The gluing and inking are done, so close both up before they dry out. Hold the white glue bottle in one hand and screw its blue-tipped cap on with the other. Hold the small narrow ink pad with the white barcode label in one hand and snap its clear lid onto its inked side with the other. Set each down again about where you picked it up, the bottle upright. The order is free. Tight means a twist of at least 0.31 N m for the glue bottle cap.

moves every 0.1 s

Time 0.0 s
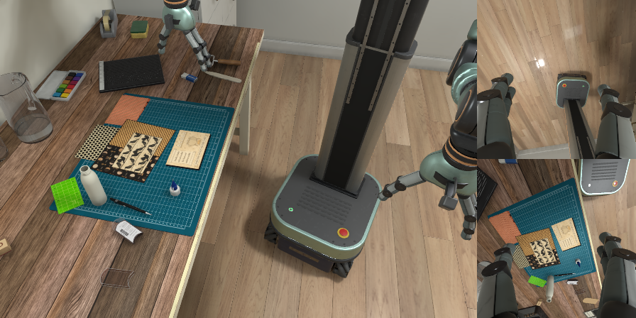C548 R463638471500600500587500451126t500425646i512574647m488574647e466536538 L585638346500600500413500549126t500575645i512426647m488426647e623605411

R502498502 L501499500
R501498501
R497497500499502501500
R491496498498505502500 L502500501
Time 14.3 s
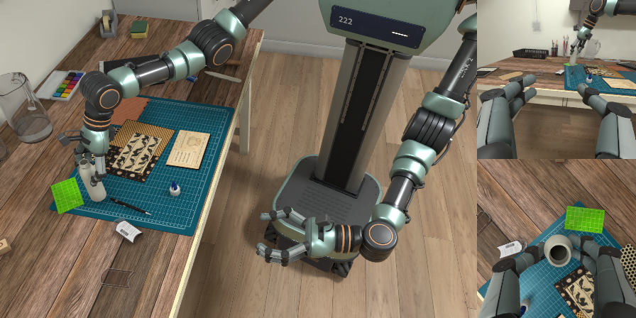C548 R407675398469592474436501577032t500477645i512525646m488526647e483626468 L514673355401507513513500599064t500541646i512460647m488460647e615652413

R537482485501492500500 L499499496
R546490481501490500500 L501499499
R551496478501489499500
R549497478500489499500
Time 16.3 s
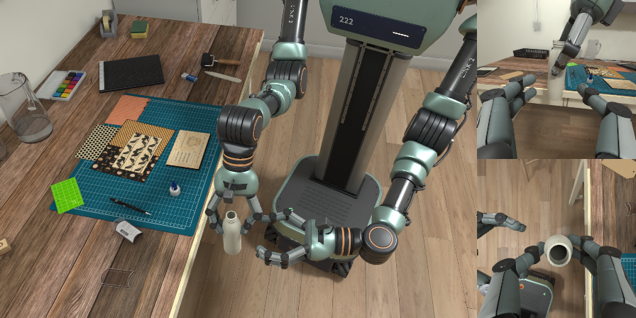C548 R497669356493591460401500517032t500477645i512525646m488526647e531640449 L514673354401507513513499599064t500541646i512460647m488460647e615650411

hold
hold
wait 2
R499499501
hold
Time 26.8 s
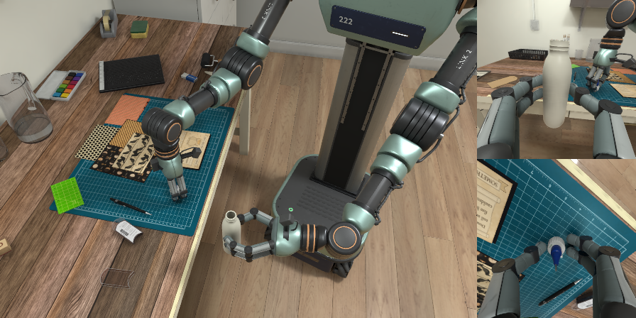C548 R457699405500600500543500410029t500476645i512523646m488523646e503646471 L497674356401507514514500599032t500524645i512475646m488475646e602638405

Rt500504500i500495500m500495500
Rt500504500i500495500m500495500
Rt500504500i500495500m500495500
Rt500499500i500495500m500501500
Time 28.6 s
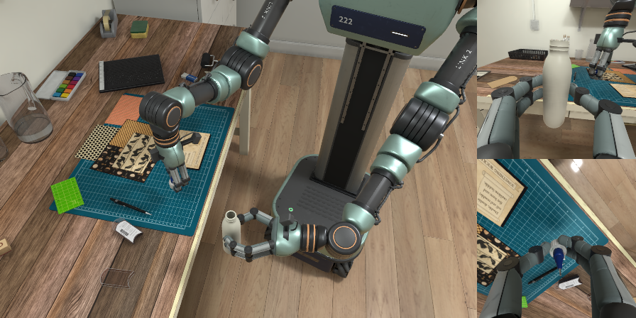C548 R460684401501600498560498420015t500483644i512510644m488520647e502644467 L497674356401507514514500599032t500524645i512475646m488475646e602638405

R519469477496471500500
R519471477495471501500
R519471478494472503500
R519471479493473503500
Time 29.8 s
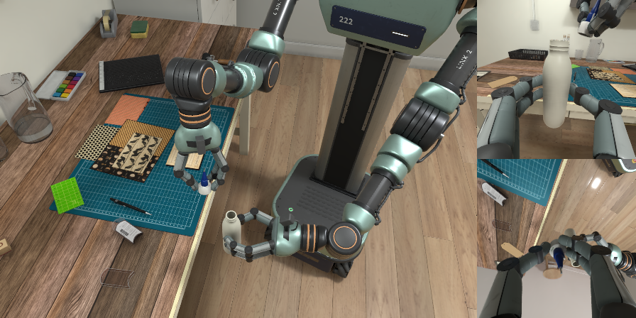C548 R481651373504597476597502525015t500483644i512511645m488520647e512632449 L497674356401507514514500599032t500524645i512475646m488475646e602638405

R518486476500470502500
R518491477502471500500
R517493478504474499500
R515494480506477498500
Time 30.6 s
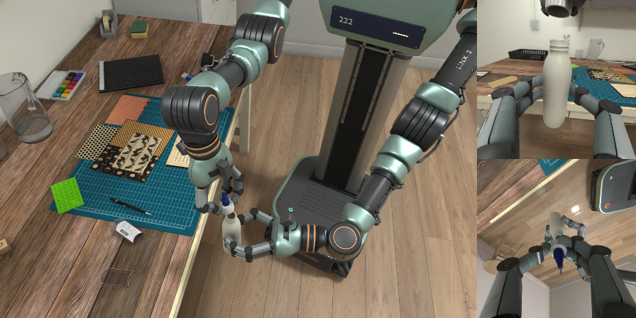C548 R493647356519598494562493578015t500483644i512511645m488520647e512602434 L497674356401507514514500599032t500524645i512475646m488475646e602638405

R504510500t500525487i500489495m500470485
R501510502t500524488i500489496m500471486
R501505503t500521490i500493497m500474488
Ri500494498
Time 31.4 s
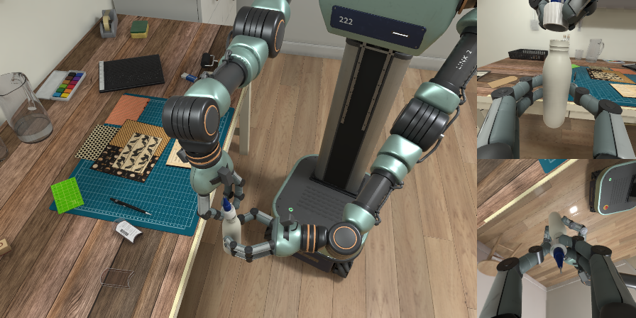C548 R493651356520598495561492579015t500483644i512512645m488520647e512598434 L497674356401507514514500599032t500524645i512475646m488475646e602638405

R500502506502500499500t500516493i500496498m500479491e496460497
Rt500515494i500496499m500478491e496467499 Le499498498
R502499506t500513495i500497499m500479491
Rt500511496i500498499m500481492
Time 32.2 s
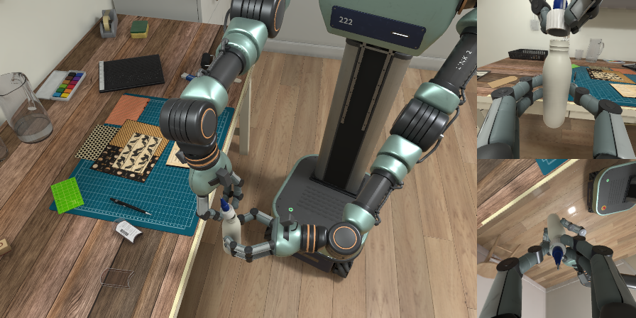C548 R493651357520598497561490579018t500482645i512514646m488519646e511585433 L497674356401507514514500599032t500524645i512475646m488475646e602639405

R503500505500499501500t500510496e503540500 L503498505
R505500509501499502500e507562505 L504499507
R507503514501500502500 L505501508
R507503514t500513495i500497499m500483493 L505501509
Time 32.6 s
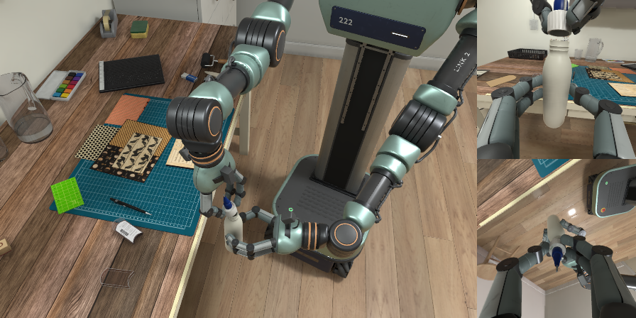C548 R494652359519598497560491579018t500481645i512514646m488519646e513604434 L498675358401507514514500599032t500524645i512475646m488475646e604642408

R505502510500500501500t500514495i500496499m500482493 L505499508
R504502506
R502502503t500511496i500499500m500484494
R501503501t500510496i500501500m500485494
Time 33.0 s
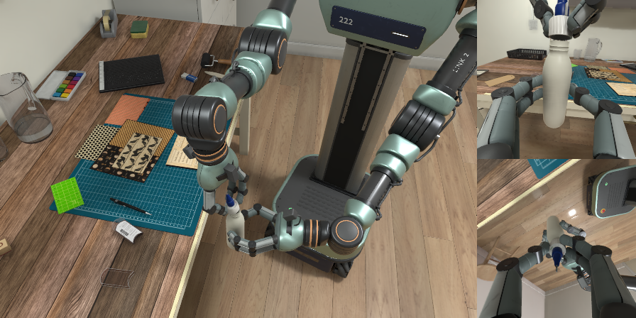C548 R495654361518598497560491579017t500482645i512513646m488519646e514610436 L499675360401507514514500599032t500524645i512475646m488475646e605644411

R501503501
R503501502
R504500502
R505499502
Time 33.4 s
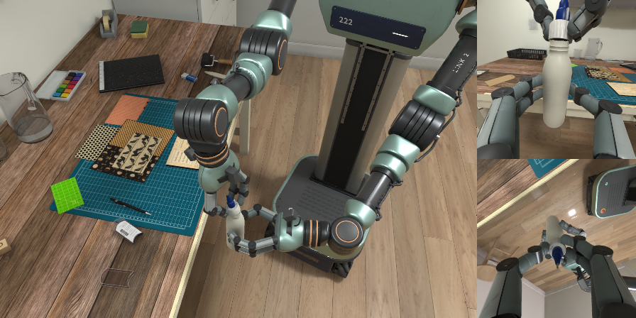C548 R495655361518598498560491579018t500481645i512514646m488519646e515611436 L499675360401507514514500599032t500524645i512475646m488475646e605644410

R505499501500500503500
R505499501501500507500
R504498501502501510500
R504498502502501512500i500498499
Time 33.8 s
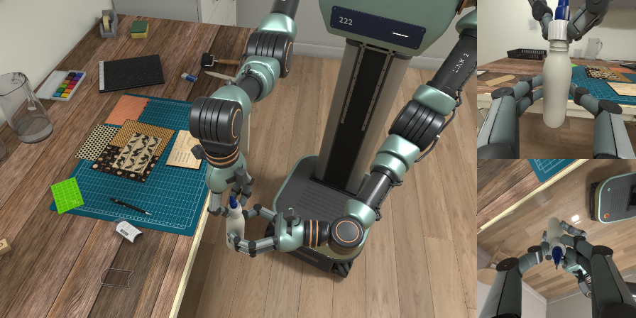C548 R497654361508600499562496579018t500481645i512514646m488519646e518612435 L499675360401507514514500599032t500524645i512475646m488475646e605644410

R503500502501500510500
R501502502t500512495i500497499m500484494
R499504502
R499504502t500513495
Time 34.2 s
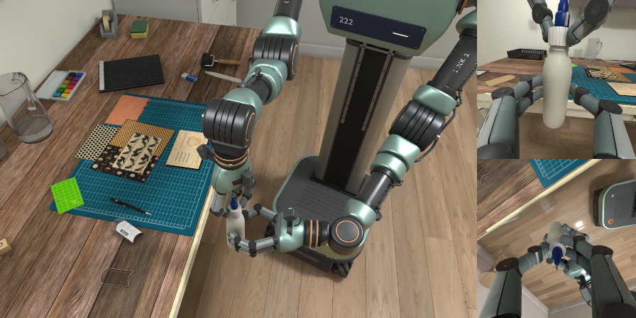C548 R497656361501600500562500579018t500481645i512514646m488519646e521614435 L499675360401507514514500599032t500524645i512475646m488475646e605644410

R500503502m500483493
Ri500497499
Rt500514495i500496499m500482493
Rt500515494
hold
Rm500481493
hold
L500497501
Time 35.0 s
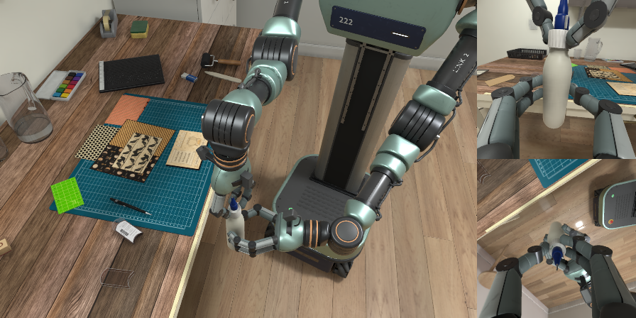C548 R497656361501600500562500579017t500482645i512513646m488519646e521615435 L499675360401507514514500599032t500524645i512475646m488475646e605644410

hold
hold
hold
R501500502500510500500
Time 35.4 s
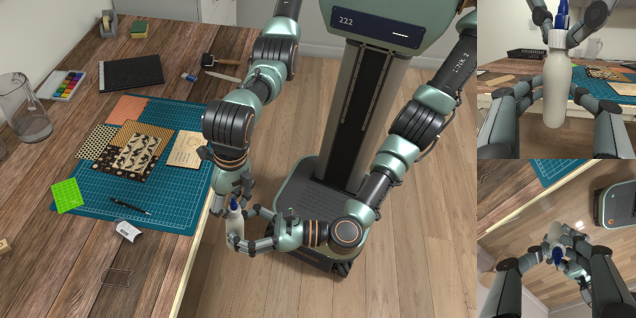C548 R497656361501600500562500578017t500482645i512513646m488519646e521615435 L499675360401507514514500599032t500524645i512475646m488475646e604644410

R501501503501521500500
R501501503501534499500
R502500503501544498500
R502500503501549498500
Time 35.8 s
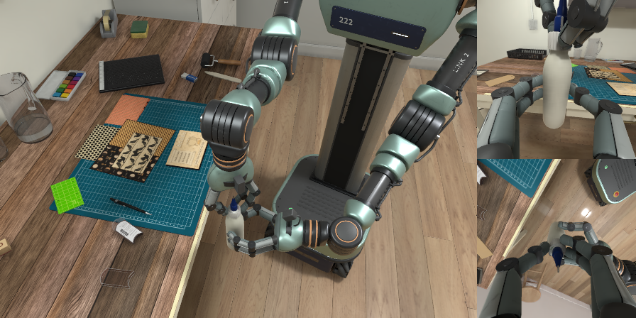C548 R497656361502600500593498537017t500482645i512513646m488519646e521615435 L499675360401507514514500599032t500524645i512475646m488475646e604644410

R502501504502551498500
R502501503502552498500
R502500503502552498500
R502500503501551498500
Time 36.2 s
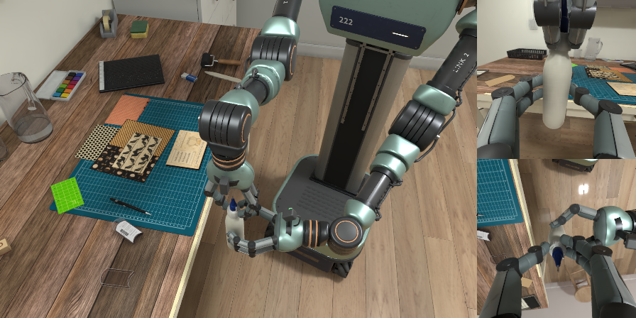C548 R497656362505600500594496467017t500482644i512513646m488520646e521615435 L499675360401507514514500599032t500524645i512475646m488475646e604644410

R503500503501551498500 L501497501
R503500502501552498500
R503501501502551498500
R502501501502551498500
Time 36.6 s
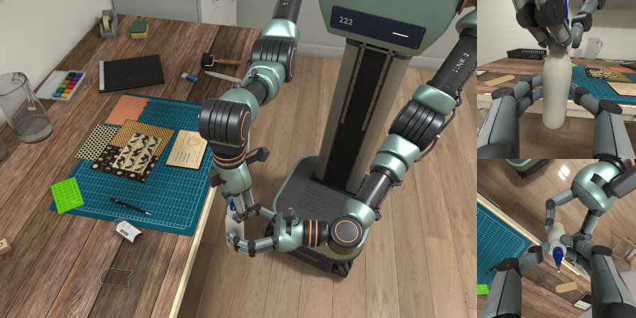C548 R498657361506600498555495417017t500482644i512513646m488520646e521617436 L498675360401507514514501599032t500524645i512475646m488475646e604644410

R502501501502550498500
R502501501501550498500
R502501501501551499500
R501500501502551499500
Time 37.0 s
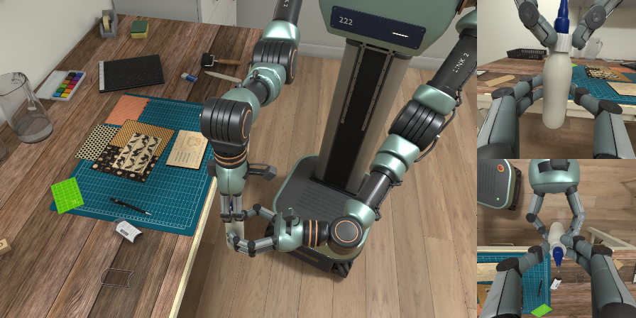C548 R499657361506600495479496402017t500482644i512513646m488520646e522618437 L498675360401507514514501599032t500525645i512476646m488475646e604644410

R501501501502551498500
R501501501501551498500
R500501501501550498500
R500501501502550498500
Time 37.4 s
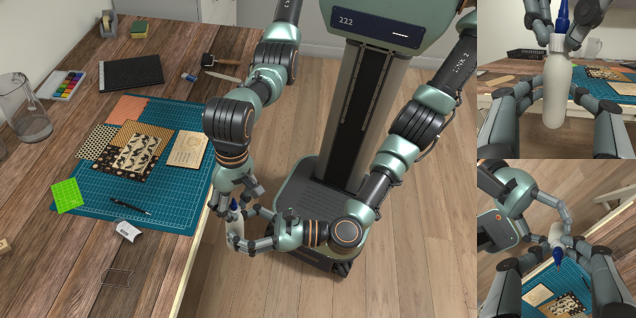C548 R499657360504600493419499441017t500482644i512513646m488520646e522619437 L498675360401507514514501599032t500525645i512476646m488475646e604644410

R500501501502550498500
R500501501502552498500
R500501502502551499500
R499501502502551499500
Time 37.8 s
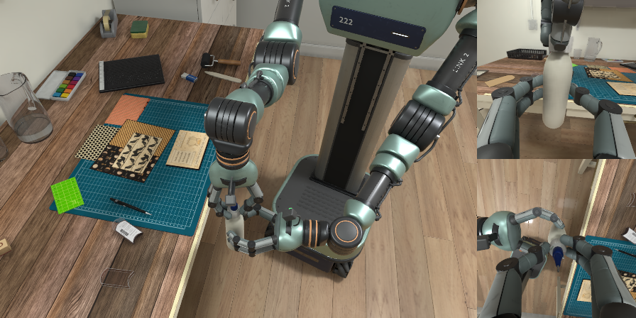C548 R498657360502600493400502501017t500482644i512513646m488520646e523619436 L498675360401507514514501599032t500525645i512476646m488475646e604644410

R499501502501550498500
R499501502501550498500
R499501503502551498500
R500501503502552498500
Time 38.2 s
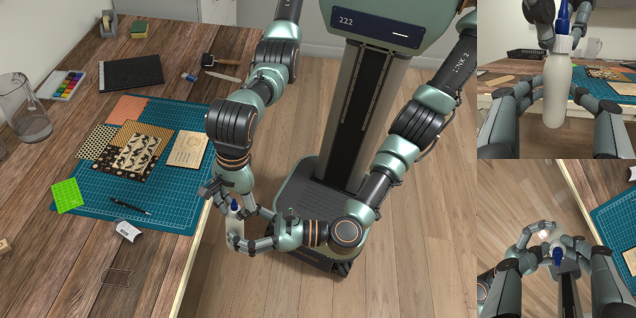C548 R497657359500600495431504572017t500482644i512513646m488520646e523618436 L498675360401507514514501599032t500525645i512476646m488475646e604644410

R500501503502551498500
R500501503502551499500
R500501504502549499500
R500501504501539499500
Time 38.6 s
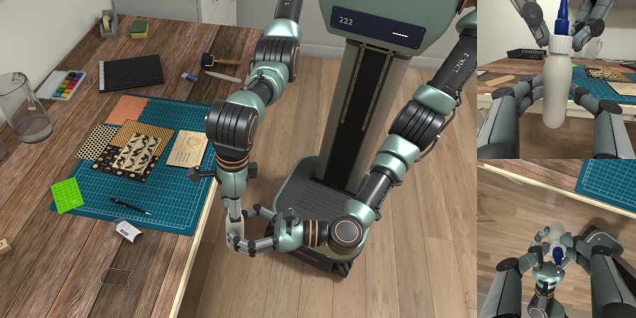C548 R497657360499600497487503599017t500482644i512513646m488520646e522616435 L499675360401507514514501599032t500525645i512476646m488475646e604644410

R500501503501525499500
R501501503501513499500t500514495m500480492
hold
hold
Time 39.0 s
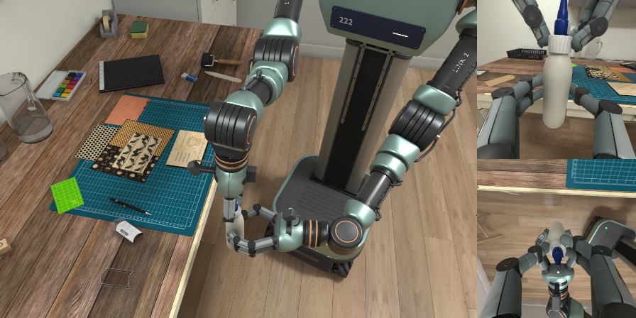C548 R497657360499600498511502599017t500482645i512513646m488519646e522616435 L499675360401507514514501599032t500525645i512476646m488475646e604644410

hold
Rt500507498i500498500m500490497
Rt500501500i500500501m500500501
Rt500499500i500502500m500502500
Rt500498500i500503500m500503500
Rt500497499i500505499m500504499
Rt500495500i500509500m500504500
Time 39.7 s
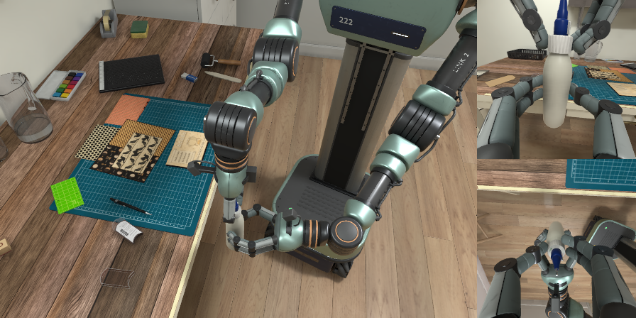C548 R497657360500600498511502599024t500478645i512516646m488522647e522616435 L499675360401507514514501599032t500525645i512476646m488475646e604644410

Rt500494500i500508500
Rt500495501i500507501
R501498501499498500500t500498501
R502498501499496499500t500501500
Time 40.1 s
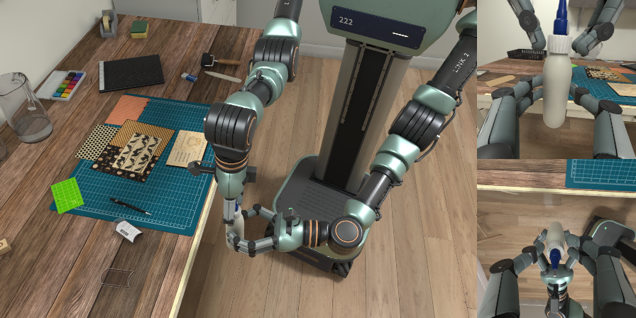C548 R497658360500600498510502599035t500473646i512524646m488525647e522616435 L498675360401507514514500599032t500524645i512476646m488475646e604644410

R503498501498492498500
R503498501498487497500t500501500
R502499501499477498500
R502498501499463500500
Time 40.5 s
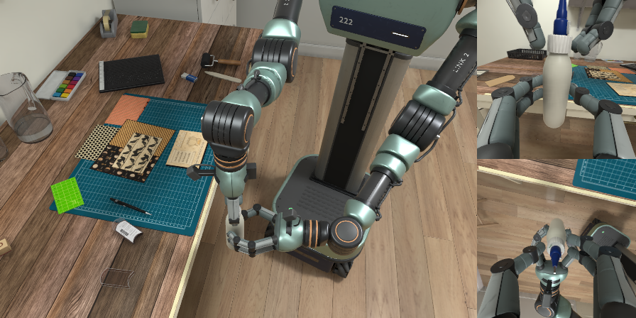C548 R498657360504600497490504599034t500474645i512525647m488525647e521616436 L499675360401507514514500599032t500524645i512476646m488475646e604644410

R502498502498453502500
R502499502498451502500
R501499502498451502500
R501499502498450502500
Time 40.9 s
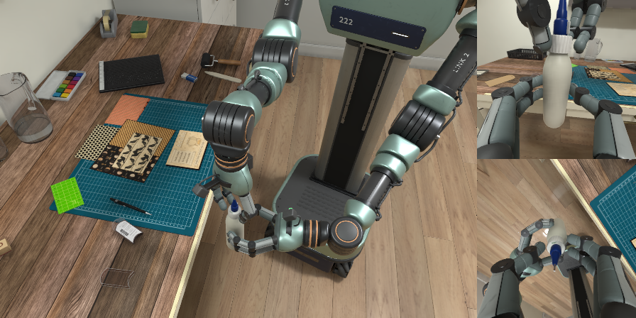C548 R498657360503600497436505577034t500474646i512525647m488525647e522617436 L499675360401507514514500599032t500524645i512476646m488475646e604644410

R501499503498450502500
R501499503498451501500
R501498502498451501500
R500499502498450502500
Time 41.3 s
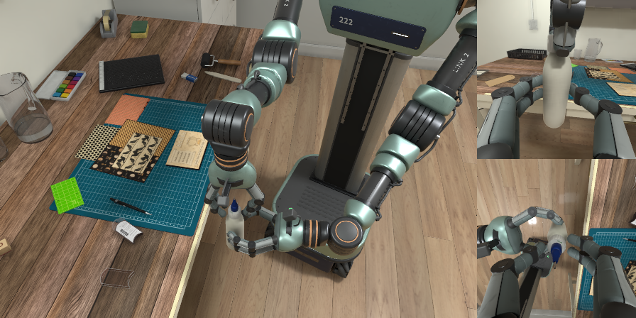C548 R498657361504600496401505516034t500474646i512525647m488525647e522618436 L499675360401507514514500599032t500524645i512476646m488475646e604644410

R501499502498449502500
R501499502498449502500
R500498502498450502500
R500499502498450502500
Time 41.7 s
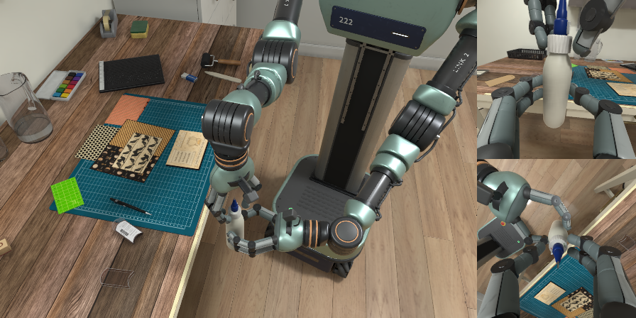C548 R498657361504600496420501440034t500474646i512525647m488525647e522618436 L499675360401507514514500599032t500524645i512476646m488475646e604644410

R500499502498450502500
R500499502498450502500
R500499502498450502500
R500499502498449502500
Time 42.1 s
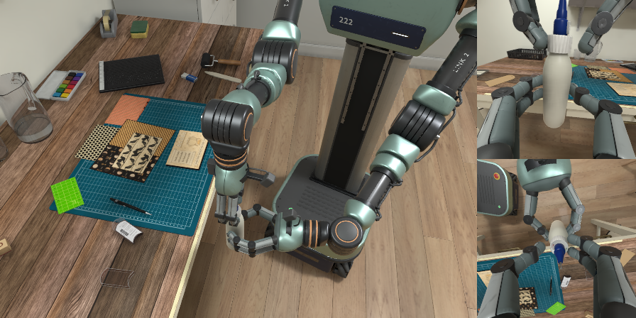C548 R498657361504600496480497402034t500474646i512525647m488525647e522618436 L499675360401507514514500599032t500524645i512476646m488475646e604644410

R500499502498450502500
R500499502498451502500
R500499501498450502500
R500499501499450502500
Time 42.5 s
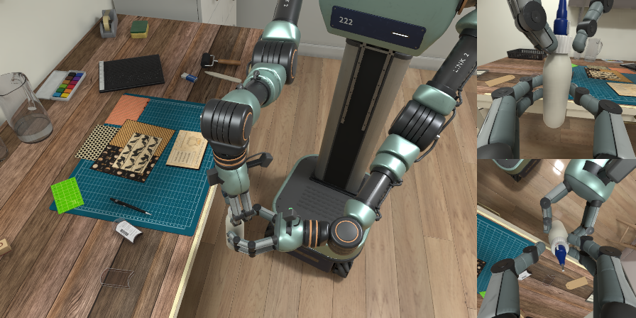C548 R498658361504600496549495413034t500474646i512525647m488525647e522618437 L499675360401507514514500599032t500524645i512476646m488475646e604644410

R500498501499450502500
R500498501498450502500
R500498501498457502500
R500499501499469501500
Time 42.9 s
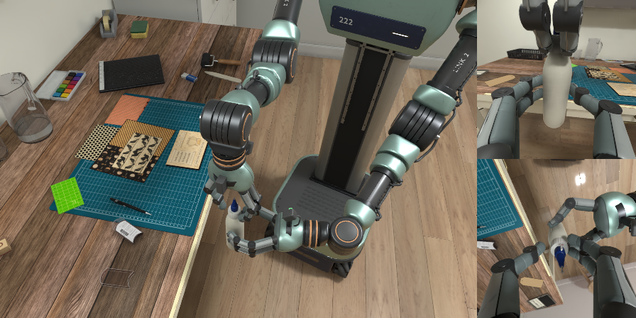C548 R497657361504600496593495464034t500474646i512525647m488525647e521618436 L499675360401507514514500599032t500524645i512476646m488475646e604644410

R501499501499481501500
R501499501499492500500
hold
R500498501500500500500
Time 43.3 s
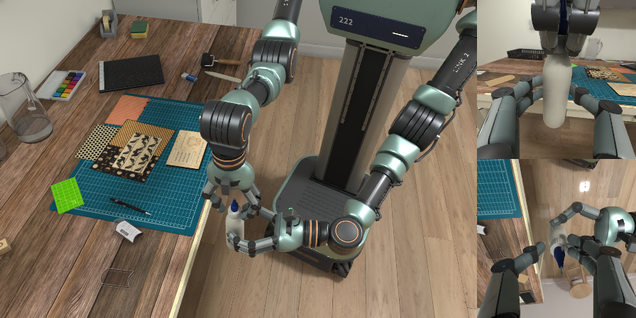C548 R497657361504600496598495481034t500474646i512525647m488525647e521617436 L499675360401507514514500599032t500524645i512476646m488475646e604644410

hold
R501499502
hold
hold
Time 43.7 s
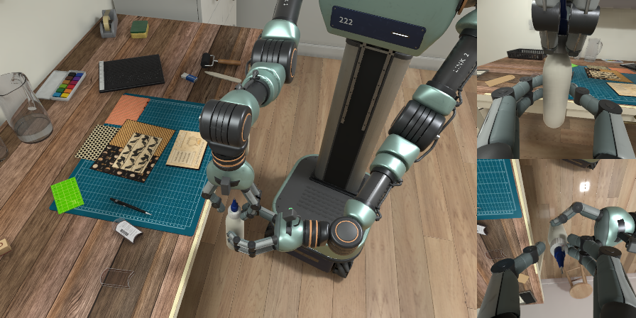C548 R497658361504600496598496481034t500474646i512525647m488525647e521617436 L499675360401507514514500599032t500524645i512476646m488475646e604644410

R502497501t500505500i500495500m500495500
R502496500
R502497500t500505500i500495500m500495500
Rt500505500i500495500m500495500
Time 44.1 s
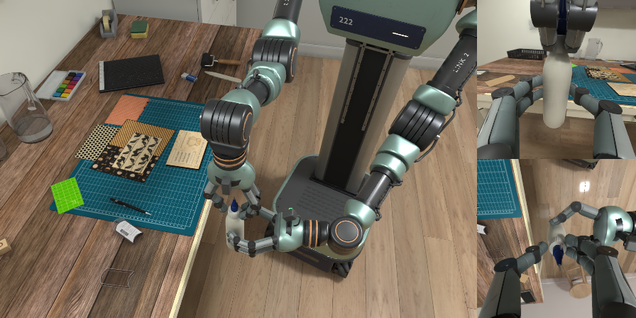C548 R498657360504600496598496481025t500478646i512520647m488521647e521617436 L499675360401507514514500599032t500524645i512476646m488475646e604644410

Rt500505500i500495500m500495500
Rt500500499i500495500m500499500
Rt500504498i500497499m500496499
Rt500513495i500492497m500490496
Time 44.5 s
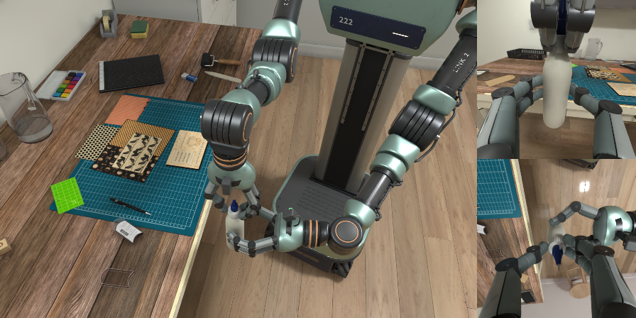C548 R498657360504600496598496481022t500479646i512517647m488519647e521617436 L499675360401507514514500599032t500524645i512476646m488475646e604644410

R500499502t500521492i500487495m500485495 L501498501
R500499503t500516494i500490496m500488496
hold
Ri500489496
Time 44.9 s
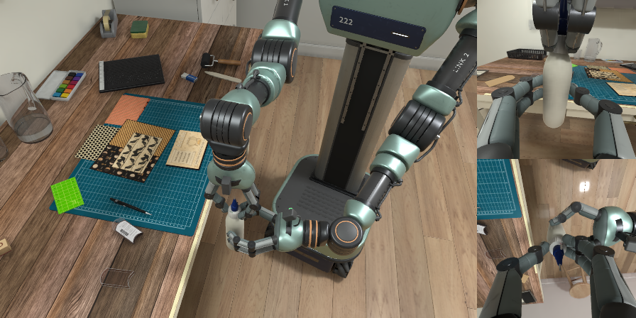C548 R498657361504600496598496481019t500482645i512517646m488519647e521617436 L498675360401507514514500599032t500525645i512476646m488475646e604644410

Rt500516494m500487495
hold
R501499502500505500500t500516493i500488495m500486495
R501499502500514500500t500519492i500486494m500484494
R501499502501526500500t500521491i500485494m500483494
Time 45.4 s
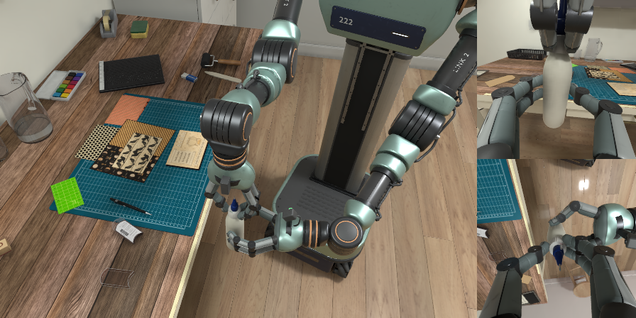C548 R498657361504600496596495472018t500482645i512517646m488518647e522618436 L499675360401507514514501599032t500525645i512476646m488475646e604644410

R501499502501538499500
R501499502501545499500t500520491
R501499502501546499500m500483493
R502499502501547499500
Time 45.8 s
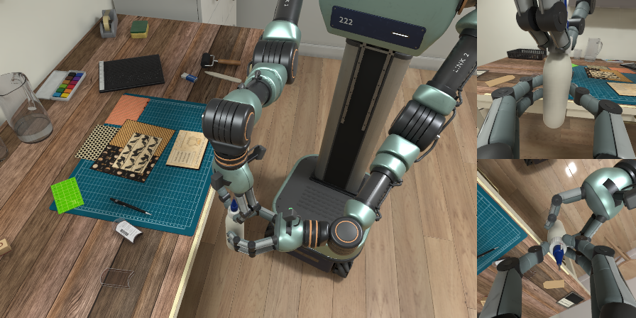C548 R498657361502600496564495423018t500482645i512517646m488518646e522618436 L498675360401507514514500599032t500525645i512476646m488475646e604644410

R502499502501548499500
R502499502501547499500
R501499502501547499500
R501499502501548499500
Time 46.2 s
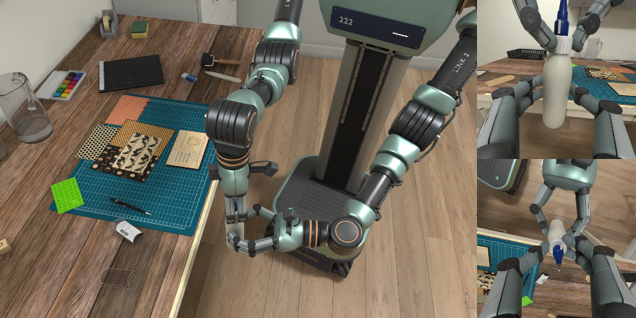C548 R498657361501600496501496400018t500482645i512517646m488518646e523619436 L498675360401507514514500599032t500525645i512476646m488475646e604644410

R501499502501547499500
R502499501501542499500
R502499501501531499500
R501499502501518499500
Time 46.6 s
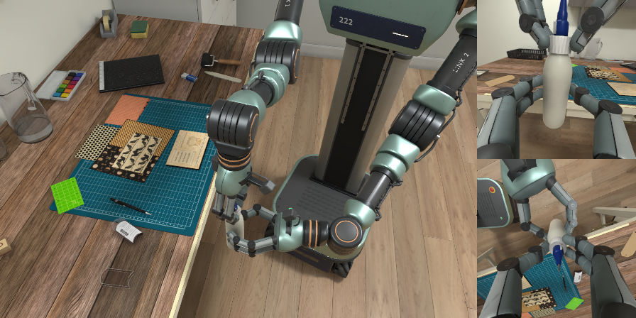C548 R498657361500600497447497415018t500482645i512517646m488518646e523618436 L498675360401507514514501599032t500525645i512476646m488475646e604644410

R501499502500508500500
R501499502500502500500
hold
hold
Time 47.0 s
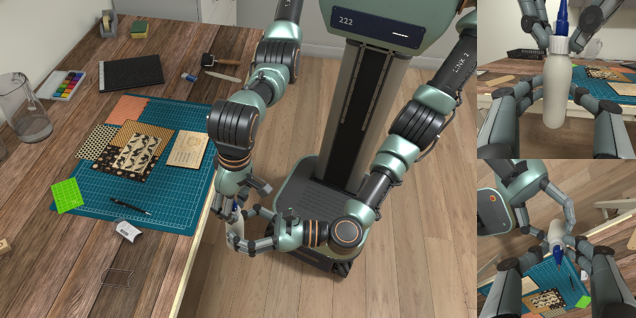C548 R498657361500600497441498420018t500482645i512517646m488518646e523618436 L498675360401507514514501599032t500525645i512476646m488475646e604644410

R501499502501523499500t500524488i500481492m500480492
R501499501502542498500t500525487m500479491
R501499501502534499500i500480491
Lt500467485i500528488
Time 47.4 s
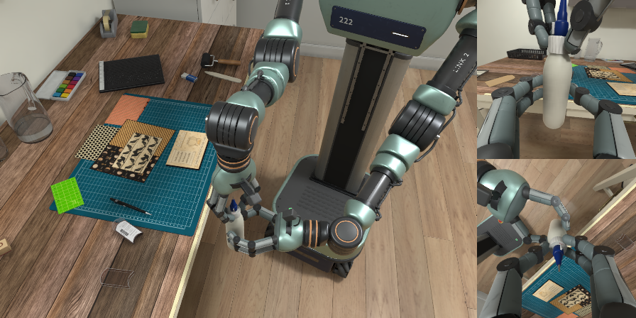C548 R498657360501600498414500448018t500482645i512516646m488518646e523616435 L498675360401507514514500599032t500525645i512476646m488475646e604644410

R501499503500503500500m500478491
hold
hold
R501499502502522499500
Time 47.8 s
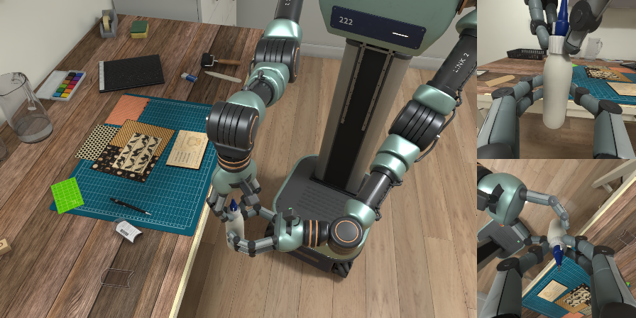C548 R498657360501600498413499451018t500482645i512516646m488518646e523617436 L499675360401507514514501599032t500525645i512476646m488475646e604644410

R501499501502542498500
R501499501502535498500
hold
hold
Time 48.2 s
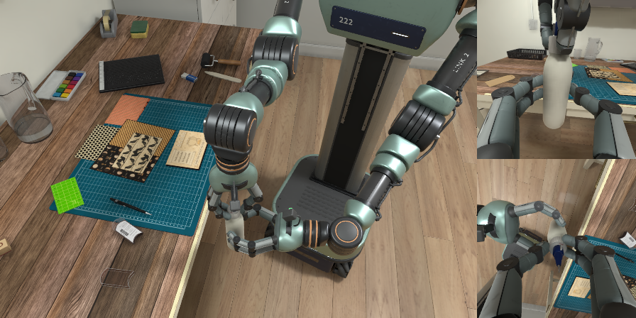C548 R498657360502600500401502490018t500482645i512516646m488518646e522614435 L499675360401507514514501599032t500525645i512476646m488475646e604644410

R501499503500500500500
hold
hold
R501499502501519499500
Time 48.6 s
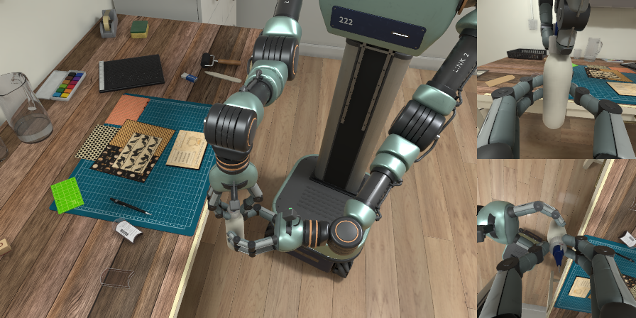C548 R498657360502600500400502490018t500482645i512516646m488518646e522614435 L499675360401507514514501599032t500525645i512476646m488475646e604644410

R501499502502535498500
R501499502501528498500
R501499502500511499500
hold
